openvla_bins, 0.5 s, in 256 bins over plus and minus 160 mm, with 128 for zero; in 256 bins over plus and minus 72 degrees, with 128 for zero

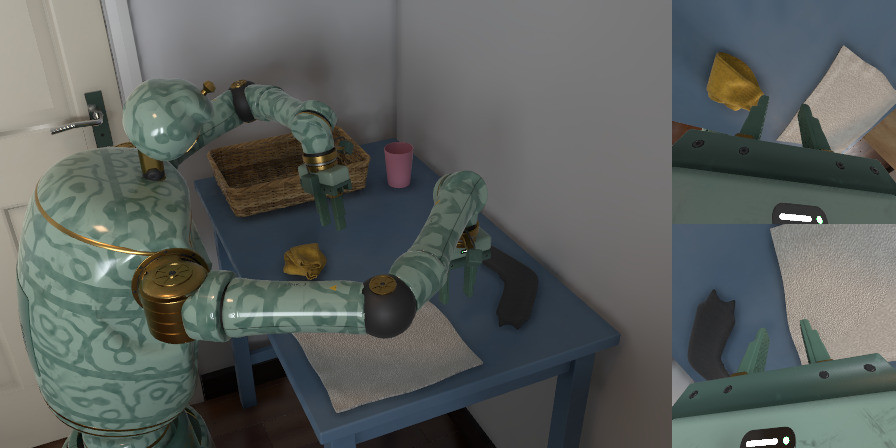R 223 128 1360, 5 86 51, -92 24 -31, 42. L -6 -5 1506, 18 91 37, 62 19 -76, 40. Base. Camera 1707, -5 -85 -52

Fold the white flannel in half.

128 128 128 128 128 128 96 190 127 135 129 62 101 92 128 128 128
